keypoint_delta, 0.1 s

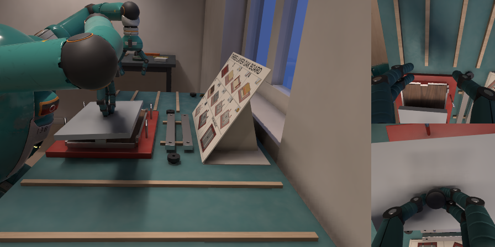R -228 250 726, 2 100 -1, -3 1 100, 14, tips 0 -15 144, 12 19 146, -12 12 145. L -216 194 1080, 1 100 0, 100 -1 4, 72, tips 0 45 146, 12 -44 147, -12 -44 147. Base. Camera 1178, 1 36 93, 100 -4 0

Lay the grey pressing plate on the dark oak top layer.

R498508549498500518499499490t500512495i500485495m500496498 L500500500504501501495501500t500500500i500500500m500500500 B500500500
